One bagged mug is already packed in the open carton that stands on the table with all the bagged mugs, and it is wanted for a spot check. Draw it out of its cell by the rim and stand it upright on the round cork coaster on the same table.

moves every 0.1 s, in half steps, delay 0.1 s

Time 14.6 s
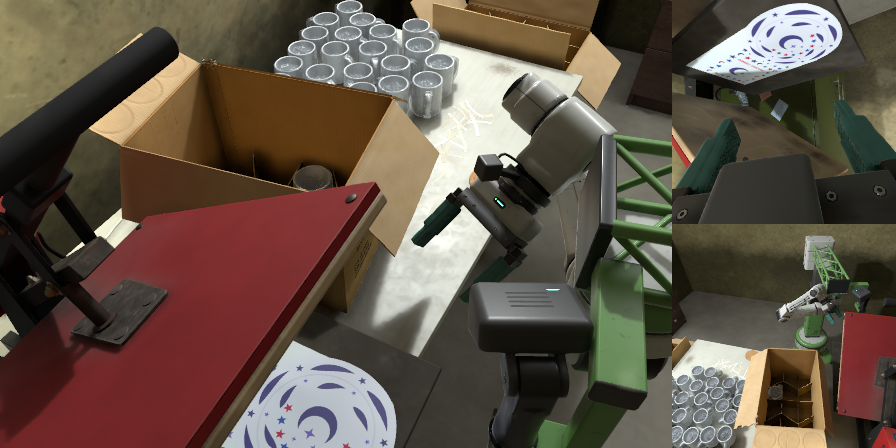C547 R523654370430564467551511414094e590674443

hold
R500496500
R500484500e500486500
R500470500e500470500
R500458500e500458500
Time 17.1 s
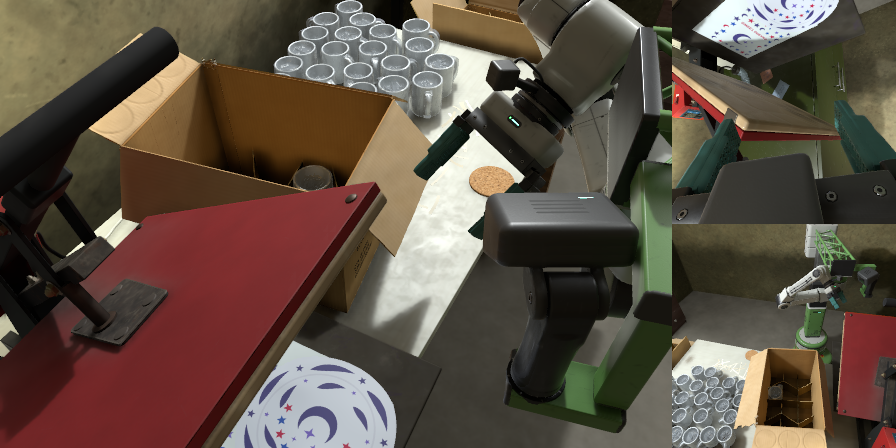C547 R522623372431565470550513414094e590643443

R472508543527510490500
R468512550532512492460
R466512556535512492460
R466514559536512494460
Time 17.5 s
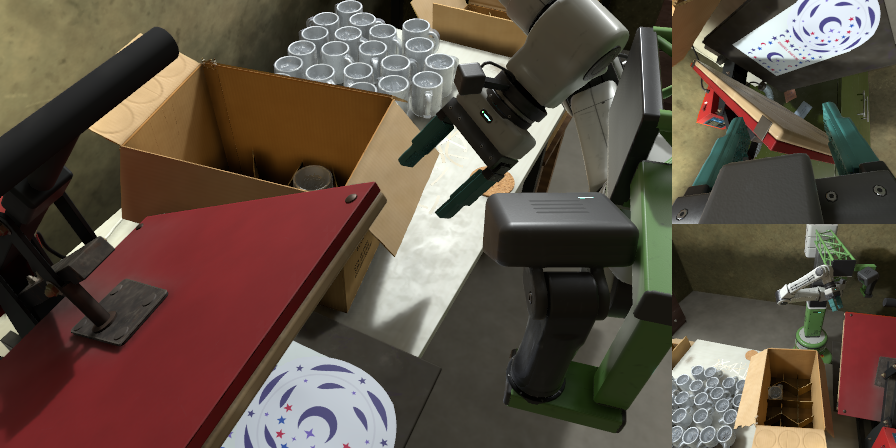C547 R516625381434574489545528415069e589634443

R464516560536512494460
R463518562536512494465e517448494
R464522567536514494500e526446493
R462528575537514496500e513464494
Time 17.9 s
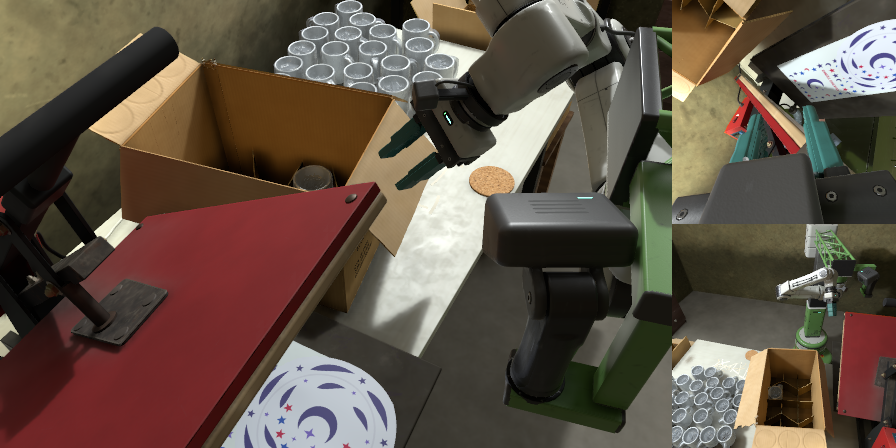C547 R508629395438577515540548422033e590624443

R456534581536512494500
R456540586531510490500
R456546588528510488500
R457552587520508483500
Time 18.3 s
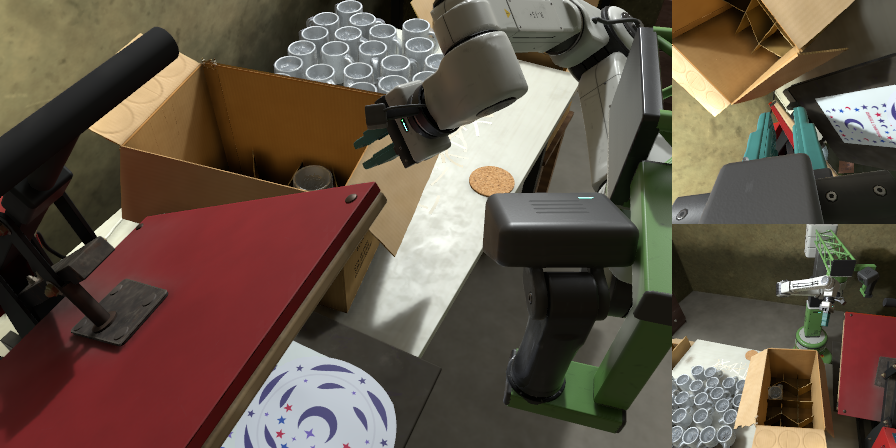C547 R501636410444574537537562431020e590619442

R461556585510508478500
R466560582501508471500
R467560577495506465500
R470558570490504464500
